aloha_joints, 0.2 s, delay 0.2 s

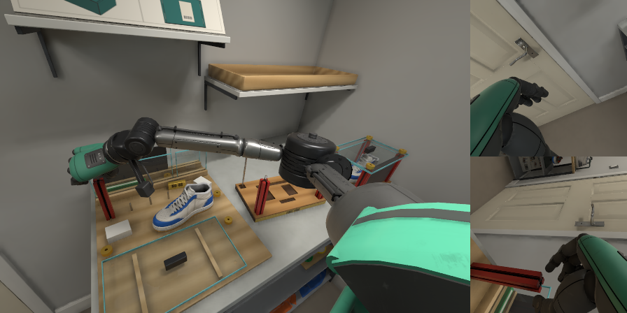R joints 85 44 -79 97 69 -40 -39, 635 -79 155, 66 -8 -74, 15 99 2, 22, tips 15 21 124, 15 73 125, 6 44 74, -10 40 66, -21 39 60. L joints 90 67 -38 116 79 -106 40, 445 286 371, 0 1 -100, -100 0 0, 96, tips 15 12 123, 21 -106 124, 4 -106 125, -13 -107 122, -28 -104 102. Torso joints 237. Base. Head -42 26. Camera 128 -61 491, 61 -60 -52, -66 -75 9
[1.576, 1.162, -0.663, 2.023, 1.383, -1.852, 0.699, 1.00, 0.015, 0.012, 0.123, 0.021, -0.106, 0.124, 0.004, -0.106, 0.125, -0.013, -0.107, 0.122, -0.028, -0.104, 0.102, 1.491, 0.776, -1.376, 1.685, 1.199, -0.699, -0.681, 0.23, 0.015, 0.021, 0.124, 0.015, 0.073, 0.125, 0.006, 0.044, 0.074, -0.010, 0.040, 0.066, -0.021, 0.039, 0.060, 0.237, 0.000, 0.000, 0.000, -0.728, 0.451]

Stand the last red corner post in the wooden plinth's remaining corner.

[1.576, 1.162, -0.663, 2.023, 1.383, -1.853, 0.699, 1.00, 0.015, 0.012, 0.123, 0.021, -0.106, 0.124, 0.004, -0.106, 0.125, -0.013, -0.107, 0.122, -0.028, -0.104, 0.102, 1.453, 0.774, -1.387, 1.677, 1.162, -0.662, -0.675, 0.22, 0.015, 0.022, 0.124, 0.015, 0.072, 0.125, 0.006, 0.044, 0.074, -0.010, 0.040, 0.066, -0.021, 0.039, 0.060, 0.237, 0.000, 0.000, 0.000, -0.728, 0.451]
